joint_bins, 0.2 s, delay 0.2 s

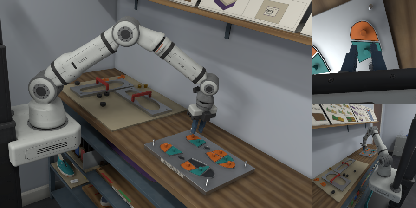R joints 42 46 78 10 61 -123, 546 -395 78, 5 17 -98, 97 -25 0, 24. Torso joints 508. Base. Camera -442 -1271 763, 59 69 -41, 78 -62 9

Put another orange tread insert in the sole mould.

113 113 153 129 114 150 64 128 128 128 128
